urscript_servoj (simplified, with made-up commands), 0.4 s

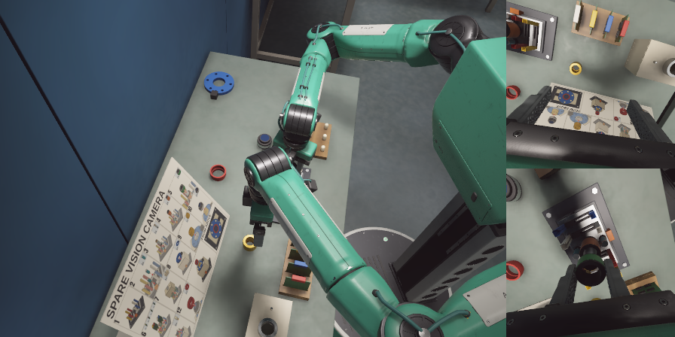R joints 44 49 -60 123 62 -98 13, 451 -219 155, 0 1 -100, -77 64 1, 39. L joints 91 15 -95 89 -89 85 -126, 589 -15 277, 1 0 -100, 34 94 1, 110. Torso joints 802. Base. Camera 724 383 1115, -14 -54 -83, -98 21 3
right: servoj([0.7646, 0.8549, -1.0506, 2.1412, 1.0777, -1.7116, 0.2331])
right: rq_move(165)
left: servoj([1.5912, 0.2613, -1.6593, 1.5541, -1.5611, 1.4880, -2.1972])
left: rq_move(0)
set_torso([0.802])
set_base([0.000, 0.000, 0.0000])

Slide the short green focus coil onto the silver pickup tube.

right: servoj([0.7576, 0.8507, -1.0600, 2.1291, 1.0639, -1.7063, 0.2280])
right: rq_move(187)
set_base([0.000, 0.000, 0.0002])
